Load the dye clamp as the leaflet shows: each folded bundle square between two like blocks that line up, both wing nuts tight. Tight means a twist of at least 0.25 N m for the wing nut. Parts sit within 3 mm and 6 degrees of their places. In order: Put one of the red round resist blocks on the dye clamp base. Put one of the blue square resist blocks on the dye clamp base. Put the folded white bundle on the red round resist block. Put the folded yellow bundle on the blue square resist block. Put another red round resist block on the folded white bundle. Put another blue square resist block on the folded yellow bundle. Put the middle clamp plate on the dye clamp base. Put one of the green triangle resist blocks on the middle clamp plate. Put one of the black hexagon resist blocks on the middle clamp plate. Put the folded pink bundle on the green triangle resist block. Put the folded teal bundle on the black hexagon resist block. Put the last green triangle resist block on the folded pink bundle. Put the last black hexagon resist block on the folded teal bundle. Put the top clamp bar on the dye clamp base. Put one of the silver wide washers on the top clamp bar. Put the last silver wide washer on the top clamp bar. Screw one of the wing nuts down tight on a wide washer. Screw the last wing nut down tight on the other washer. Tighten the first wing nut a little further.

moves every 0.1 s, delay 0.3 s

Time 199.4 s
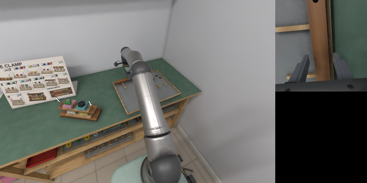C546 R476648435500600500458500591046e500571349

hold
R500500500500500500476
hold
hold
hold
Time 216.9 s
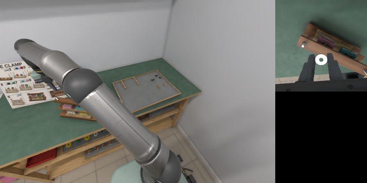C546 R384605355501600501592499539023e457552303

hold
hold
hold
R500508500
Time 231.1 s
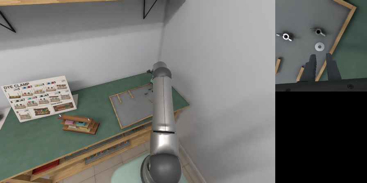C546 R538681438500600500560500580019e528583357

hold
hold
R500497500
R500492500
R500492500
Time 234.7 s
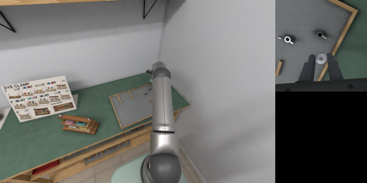C546 R537681438500600500560500580023e527584357

R462488470499500499500e477466483
R462487468
R460488468
R460487467499500499500
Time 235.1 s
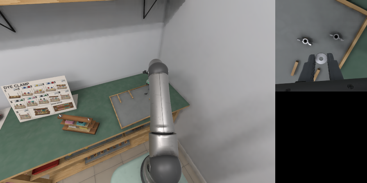C546 R526678430500600501560500580023e520573353

R460487468
R460487468
R461488468
R460487468
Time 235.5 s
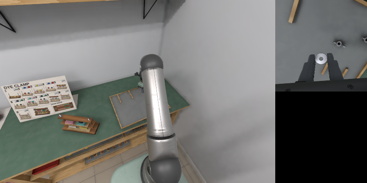C546 R509673416501600500560499580023e510559344

R460487468
R460488468499500499500
R460488468
R460487468
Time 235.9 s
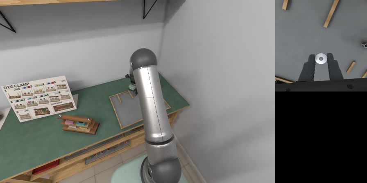C546 R491667402502600500560499580023e501550334

R461487468
R460488468
R460488468499500500500
R460487468
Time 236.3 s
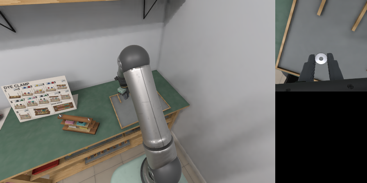C546 R473661388503600499560499580023e493543324

R460487468499500499500
R460488467
R460488468e485496479
R460487468
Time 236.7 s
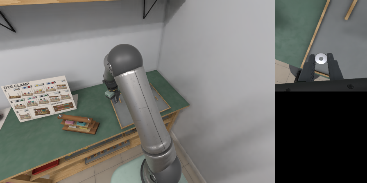C546 R457656375503600499560499580023e487538314

R460488468
R461488468
R461488469
R462488470499500499500
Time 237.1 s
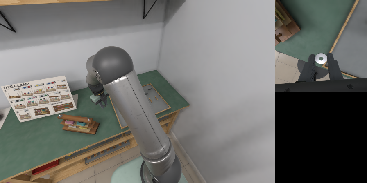C546 R436650359503600498560499580023e480536305

R470495476
R482506485
R492509493
R497504498
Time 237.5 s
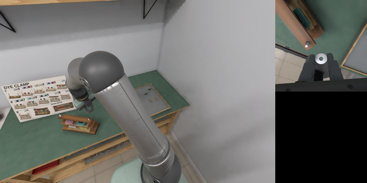C546 R419644345504600498560499580023e475536298

R499501500
hold
hold
hold
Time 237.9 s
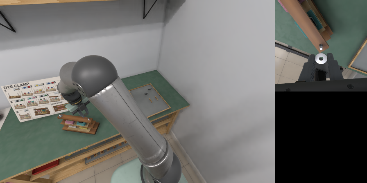C546 R414647341504600497560499580023e472538298

hold
R501500500
hold
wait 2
R500507501
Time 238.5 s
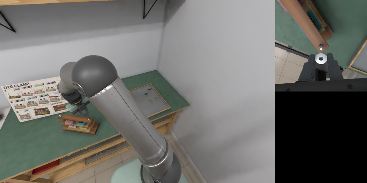C546 R414647341504600497560499580023e472538298

R500515501
R500519500
R500518500
R500515500
R500511500
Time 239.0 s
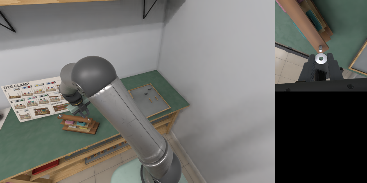C546 R414650341504600497560499580023e471539299

R500507500
R500506500
R500504500
hold
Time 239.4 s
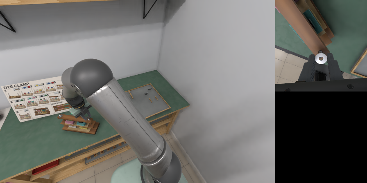C546 R414656341505600497560499580023e468542300

hold
hold
R500504500
R500507501
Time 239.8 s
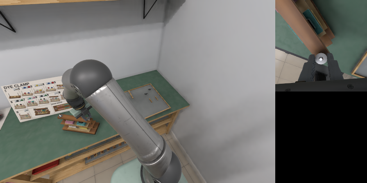C546 R414658341504600497560500580023e467542301

R499509501
R500507501
R500505501
hold
hold
